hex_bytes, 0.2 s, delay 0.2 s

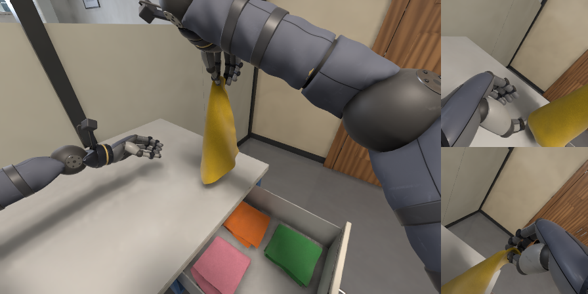R -4 117 487, 8 95 31, 45 -31 84, 0, tips 16 44 122, 26 58 126, 3 58 125, -12 50 122, -28 52 109. L -208 338 480, 89 42 17, 18 1 -98, 36, tips 15 -21 125, 21 -72 125, 4 -73 125, -12 -74 122, -28 -76 109. Base. Head 8 34. Camera 1303, 0 56 83, 100 0 0

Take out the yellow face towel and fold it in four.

7FB8057F98047F7802FFF800800800800800800800800800800800800800800800800800800800800800A0F800800800800800800800800800800800800800800800800800800800800
